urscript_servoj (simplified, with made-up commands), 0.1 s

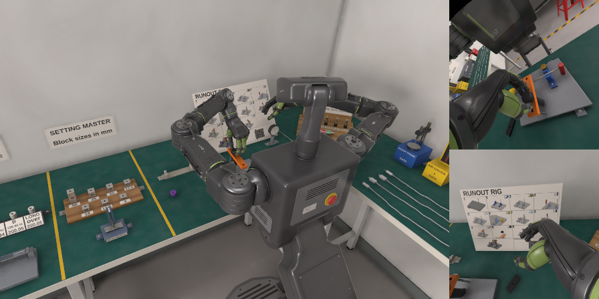R joints 104 75 -93 119 78 -48 80, 501 -232 202, 17 62 -76, 96 -27 0, 45, tips 15 17 124, 24 76 126, 6 76 126, -10 40 66, -21 39 60. L joints 94 7 -88 68 129 -106 -106, 411 -9 130, -1 -1 -100, 99 11 -1, 24, tips 16 -26 124, 24 -67 125, 6 -65 125, -10 -43 56, -22 -42 51. Torso joints 372. Base. Camera -506 581 882, 71 -42 -57, -49 -87 2
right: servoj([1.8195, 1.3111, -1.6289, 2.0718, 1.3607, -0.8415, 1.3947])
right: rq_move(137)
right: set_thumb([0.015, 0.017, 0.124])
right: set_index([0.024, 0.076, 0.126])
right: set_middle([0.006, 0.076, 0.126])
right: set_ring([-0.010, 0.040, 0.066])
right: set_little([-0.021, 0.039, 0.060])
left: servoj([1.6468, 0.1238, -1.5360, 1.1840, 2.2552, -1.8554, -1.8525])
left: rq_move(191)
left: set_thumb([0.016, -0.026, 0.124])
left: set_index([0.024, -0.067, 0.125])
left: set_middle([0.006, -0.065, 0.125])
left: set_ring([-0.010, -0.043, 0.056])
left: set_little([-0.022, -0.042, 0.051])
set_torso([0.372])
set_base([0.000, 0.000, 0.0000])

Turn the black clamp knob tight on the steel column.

right: servoj([1.8207, 1.3102, -1.6283, 2.0728, 1.3603, -0.8436, 1.3967])
right: rq_move(136)
right: set_middle([0.006, 0.077, 0.125])
left: servoj([1.6523, 0.1154, -1.5392, 1.1797, 2.2478, -1.8729, -1.8622])
left: rq_move(229)
left: set_thumb([0.016, -0.041, 0.120])
left: set_index([0.023, -0.060, 0.124])
left: set_middle([0.006, -0.057, 0.122])
left: set_little([-0.021, -0.042, 0.051])
set_base([0.000, 0.000, -0.0002])
